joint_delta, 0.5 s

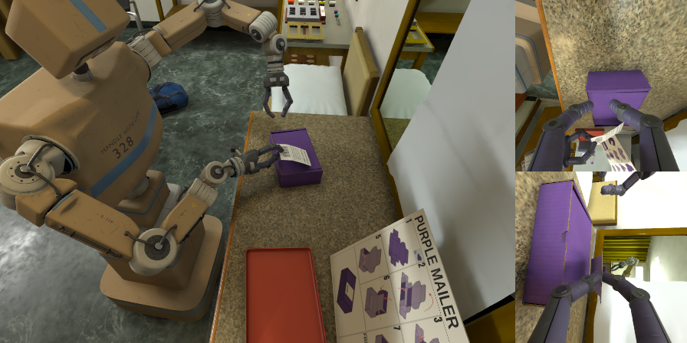R joints 61 12 -88 94 17 -36 59, 525 102 129, 73 67 -15, 15 5 99, 0, tips 0 -6 145, 0 7 146. L joints 122 48 -125 83 -52 37 -27, 494 307 126, 15 -47 -87, 95 31 0, 22, tips 0 20 146, 0 -19 146. Torso joints 377. Base. Camera 571 -566 785, -12 65 -75, 99 17 0

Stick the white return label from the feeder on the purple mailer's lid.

R508411511389469526523500t500507496i500489495 L501499501501499500501501t500500500i500500500 B500500500
